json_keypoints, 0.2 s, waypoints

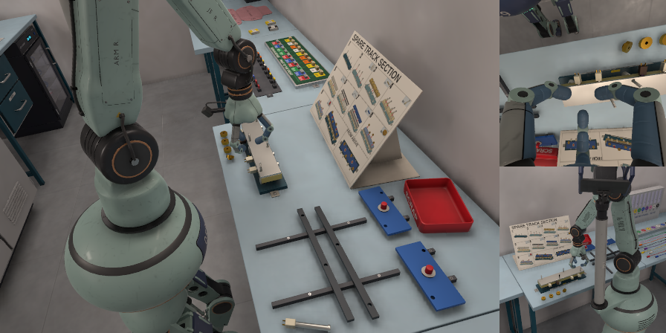R 257 146 126, -2 0 -100, 63 78 -1, 38, tips 0 -27 133, 24 14 132, -23 14 133. Base. Camera 179 -619 677, 7 77 -63, 97 -20 -13
{"arm": {"points": [259.6, 146.5, 245.6, 239.1, 123.5, 126.1, 275.6, 168.9, 125.3], "thumb": [0.0, -26.9, 132.7], "index": [23.5, 13.9, 132.5], "middle": [-23.5, 13.9, 132.6]}, "base": [0.0, 0.0, 0.000]}

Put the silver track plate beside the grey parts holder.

{"arm": {"points": [263.2, 194.9, 235.1, 246.0, 171.5, 115.2, 277.8, 220.0, 115.2], "thumb": [0.0, -26.9, 132.1], "index": [23.6, 13.6, 132.8], "middle": [-24.1, 13.6, 133.1]}, "base": [-0.2, 0.0, 0.000]}
